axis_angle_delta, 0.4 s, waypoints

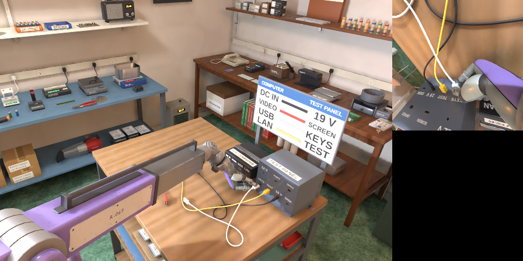R 823 124 58, 62 -79 -1, 0 1 -100, 0, tips 15 45 122, 16 63 122, 6 33 71, -8 29 64, -17 31 56. Base. Camera 124 -470 825, 49 71 -50, 83 -56 2

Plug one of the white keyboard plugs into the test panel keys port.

position: 0.8 0.0 0.2; rotation: -0.22 -0.72 -0.66 0.1; thumb: 0.1 1.2 -0.5; index: 0.2 -1.3 -0.3; middle: 0.1 -0.1 -0.1; ring: 0.0 0.1 -0.1; little: 0.1 0.0 0.1
base: 0.0 0.0 0.0
